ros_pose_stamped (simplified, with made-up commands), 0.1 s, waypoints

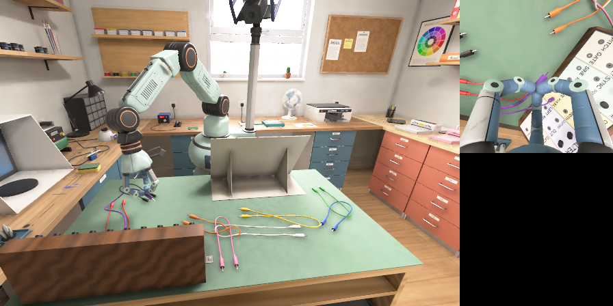R 521 -273 950, 11 16 -98, 99 7 12, 4, tips 0 -10 133, 8 5 130, -9 6 133. Base. Camera 1141 -75 1339, -92 12 -38, 13 99 1
pose: {position: {x: 0.5210, y: -0.2728, z: 0.9500}, orientation: {x: -0.676, y: -0.730, z: -0.097, w: 0.013}}
gripper: {position: 0.0037}
thumb: {thumb_x: 0.0000, thumb_y: -0.0100, thumb_z: 0.1327}
index: {index_x: 0.0077, index_y: 0.0045, index_z: 0.1301}
middle: {middle_x: -0.0087, middle_y: 0.0061, middle_z: 0.1329}
base: {forward: 0.0000, left: 0.0000, turn_left: 0.000}

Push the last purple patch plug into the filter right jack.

pose: {position: {x: 0.5598, y: -0.3412, z: 0.9546}, orientation: {x: -0.831, y: -0.552, z: -0.036, w: -0.066}}
gripper: {position: 0.0000}
thumb: {thumb_x: 0.0000, thumb_y: -0.0052, thumb_z: 0.1295}
index: {index_x: 0.0048, index_y: 0.0026, index_z: 0.1281}
middle: {middle_x: -0.0028, middle_y: 0.0010, middle_z: 0.1276}
base: {forward: 0.0002, left: -0.0001, turn_left: 0.000}
